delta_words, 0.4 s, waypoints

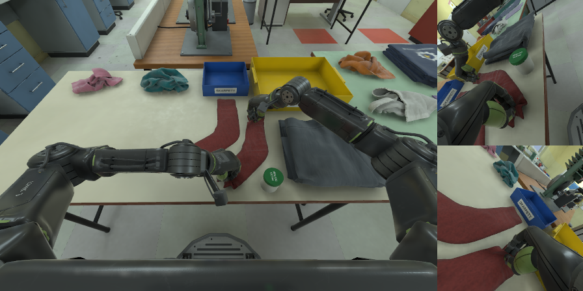R 146 500 493, -1 100 0, -57 -1 82, 1, tips 16 42 122, 20 57 125, 4 59 124, -13 55 121, -28 58 109. L 27 500 234, 2 100 1, -81 2 -59, 0, tips 16 -46 121, 21 -58 125, 4 -57 123, -12 -55 122, -28 -57 109. Base. Head 0 54. Camera 514, 0 81 59, 100 0 0

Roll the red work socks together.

R left 1 up 22 near 7 tipaway 0 close 1t500509496i500493498m500498499r500500500l500499500 L up 22 away 6 tipleft 1t501493497i499507498m500501500r500501500l501501500
